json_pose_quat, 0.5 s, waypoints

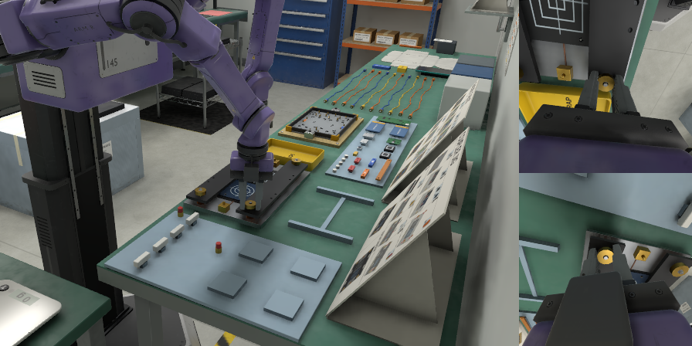R 428 32 53, 0 0 -100, -91 -42 0, 25. L 290 322 52, 0 -1 -100, -100 6 0, 25. Base. Camera 846 -834 597, -38 82 -44, 90 44 4
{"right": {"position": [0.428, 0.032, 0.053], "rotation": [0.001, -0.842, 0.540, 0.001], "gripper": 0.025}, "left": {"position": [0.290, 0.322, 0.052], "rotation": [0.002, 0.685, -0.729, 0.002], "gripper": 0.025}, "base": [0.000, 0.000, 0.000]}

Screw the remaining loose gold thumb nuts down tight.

{"right": {"position": [0.429, 0.031, 0.052], "rotation": [0.001, -0.744, 0.668, -0.003], "gripper": 0.012}, "left": {"position": [0.289, 0.323, 0.051], "rotation": [-0.001, 0.539, -0.842, -0.001], "gripper": 0.012}}
